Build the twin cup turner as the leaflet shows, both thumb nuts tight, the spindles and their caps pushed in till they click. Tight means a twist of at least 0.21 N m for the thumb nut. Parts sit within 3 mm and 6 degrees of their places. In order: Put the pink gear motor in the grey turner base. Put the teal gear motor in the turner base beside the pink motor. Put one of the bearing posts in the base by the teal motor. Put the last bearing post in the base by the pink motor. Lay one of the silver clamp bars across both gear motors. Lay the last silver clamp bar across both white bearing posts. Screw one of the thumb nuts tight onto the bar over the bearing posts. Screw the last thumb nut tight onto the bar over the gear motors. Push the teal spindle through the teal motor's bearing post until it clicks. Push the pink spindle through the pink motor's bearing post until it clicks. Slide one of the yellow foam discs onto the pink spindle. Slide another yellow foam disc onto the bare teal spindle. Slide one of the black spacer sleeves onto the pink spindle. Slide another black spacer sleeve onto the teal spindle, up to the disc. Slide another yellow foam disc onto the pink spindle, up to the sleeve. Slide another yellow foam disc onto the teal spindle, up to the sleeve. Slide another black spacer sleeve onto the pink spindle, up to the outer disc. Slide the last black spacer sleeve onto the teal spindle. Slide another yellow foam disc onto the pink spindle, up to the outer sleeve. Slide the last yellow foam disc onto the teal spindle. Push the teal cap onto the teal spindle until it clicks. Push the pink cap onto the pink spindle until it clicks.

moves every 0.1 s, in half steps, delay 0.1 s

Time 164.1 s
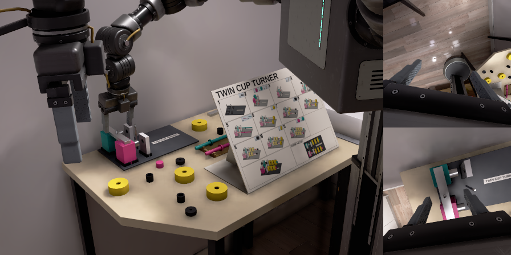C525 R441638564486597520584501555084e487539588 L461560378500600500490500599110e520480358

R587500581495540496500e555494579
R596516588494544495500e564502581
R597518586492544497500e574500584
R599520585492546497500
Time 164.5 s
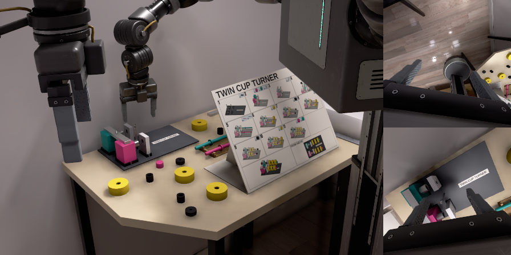C525 R459639581494598519596500529084e500539604 L461559378500600500490500599110e520480358

R599520585494546498500
R597520584493546499500
R597520584493544499500
R596520585493544499500
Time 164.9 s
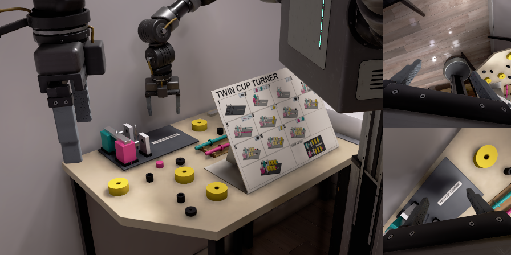C525 R479643598500599515600501497084e518540619 L461559378500600500490500599110e520480358

R596522585492544501500
R595522582492546501500
R594522581492544501500
R593522583493544502500
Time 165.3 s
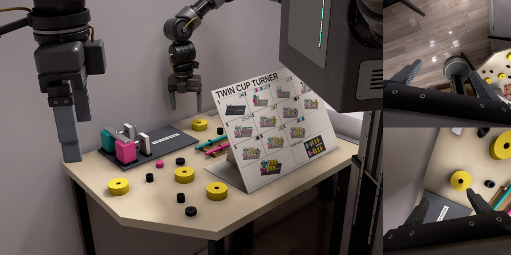C525 R498648615503600509594500466084e539539628 L461559378500600500490500599110e520480358

R593524583493544502500
R591524584493546505500
R593526586493546505500
R591526584493544505500
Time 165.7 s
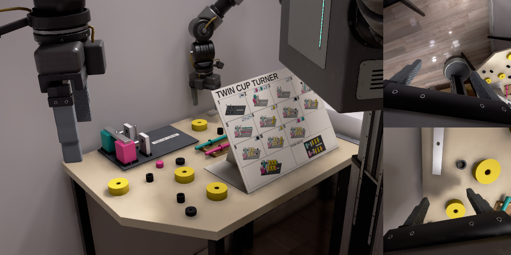C525 R517653632503600503578500438084e555536632 L461559378500600500490500599110e520480358

R587528581496542505500
R567528563496534505500
R544528542498522503500
R520518520499510502500
